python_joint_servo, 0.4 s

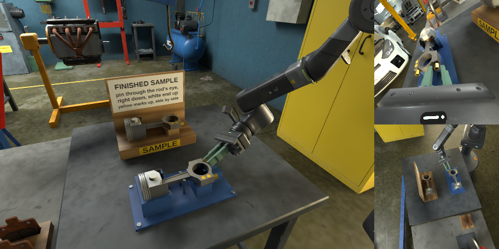R joints 36 54 77 78 66 81, 621 -178 55, 67 62 -41, 46 -78 -42, 19. Torso joints 418. Base. Camera 628 290 465, 11 -85 -52, -99 -13 1
arm.servo_j([0.628, 0.949, 1.339, 1.362, 1.156, 1.420])
arm.gripper.move(0.019)
torso.move(0.418)
base.move(0.000, 0.000, 0.000)

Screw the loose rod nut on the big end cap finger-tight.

arm.servo_j([0.606, 0.860, 1.551, 1.688, 0.849, 0.458])
